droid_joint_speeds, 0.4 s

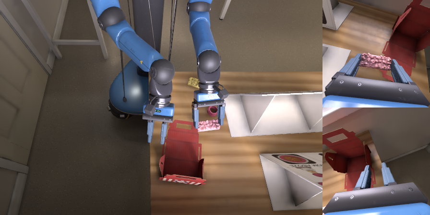R joints -35 19 86 -28 -69 -133, 621 43 99, 70 -5 -71, -15 -99 -8, 32. L joints -1 -7 111 -8 -60 -170, 548 235 65, 70 11 -71, 14 -99 -1, 84. Torso joints 680. Base. Camera 819 20 746, -44 5 -90, 1 100 6

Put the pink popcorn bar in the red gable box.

[-0.09, 0.25, -0.35, -0.14, -0.02, 0.01, 0.66, 0.00, 0.00, 0.01, 0.00, 0.00, 0.00, 0.21, 0.000, 0.000, 0.000, 0.000]
